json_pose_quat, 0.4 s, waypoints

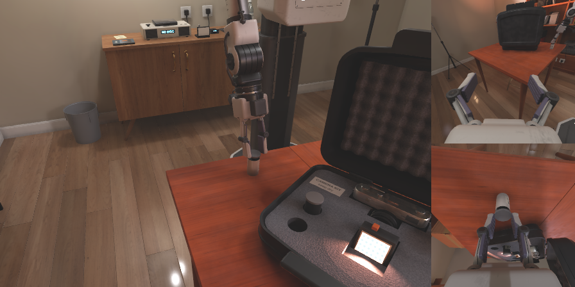R 582 -450 75, 30 3 -95, -11 99 0, 33. L 473 338 185, 71 -70 -7, -71 -70 -12, 96. Camera 1151 -743 480, -81 27 -52, 32 95 -1
{"right": {"position": [0.582, -0.450, 0.075], "rotation": [0.152, -0.054, 0.987, 0.007], "gripper": 0.033}, "left": {"position": [0.473, 0.338, 0.185], "rotation": [0.220, 0.658, -0.321, 0.644], "gripper": 0.096}}

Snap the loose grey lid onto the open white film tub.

{"right": {"position": [0.581, -0.451, 0.062], "rotation": [0.153, -0.055, 0.987, 0.007], "gripper": 0.000}, "left": {"rotation": [0.220, 0.658, -0.321, 0.645]}}
